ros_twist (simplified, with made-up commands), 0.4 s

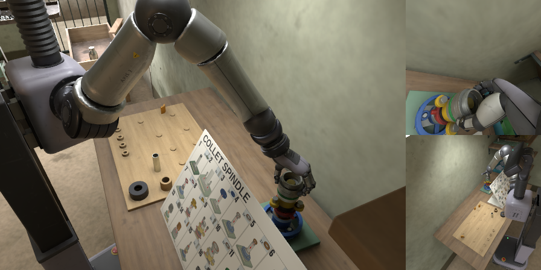R 411 -468 188, 0 0 -100, 47 -88 0, 50, tips 12 8 105, 18 70 105, 3 70 105, -10 64 102. Base. Camera -54 -717 730, 48 62 -62, 79 -62 -1

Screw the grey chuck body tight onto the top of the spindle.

twist: {linear: {x: -0.001, y: 0.003, z: -0.003}, angular: {x: 0.01, y: 0.01, z: -1.77}}
gripper: {position: 0.033}
thumb: {thumb_x: 0.000, thumb_y: 0.000, thumb_z: 0.000}
index: {index_x: 0.000, index_y: 0.000, index_z: 0.000}
middle: {middle_x: 0.000, middle_y: 0.000, middle_z: 0.000}
ring: {ring_x: 0.000, ring_y: 0.000, ring_z: 0.000}
cmd_vel: {linear: {x: 0.000, y: 0.000}, angular: {z: 0.000}}
